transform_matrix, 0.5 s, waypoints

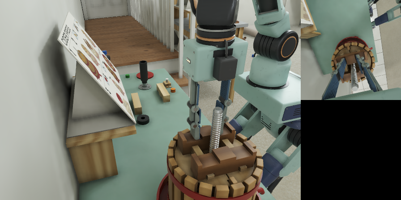R 448 313 1022, 0 0 -100, -100 0 0, 40. Base. Camera 649 666 1317, -19 -84 -50, -97 25 -5
matrix: -0.002 -1.000 0.004 0.448 -1.000 0.002 0.000 0.313 0.000 -0.004 -1.000 1.022; gripper: 0.040
base: 0.000 0.000 0.000

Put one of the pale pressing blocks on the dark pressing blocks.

matrix: -0.002 -1.000 0.001 0.448 -1.000 0.002 0.000 0.313 0.000 -0.001 -1.000 1.026; gripper: 0.058
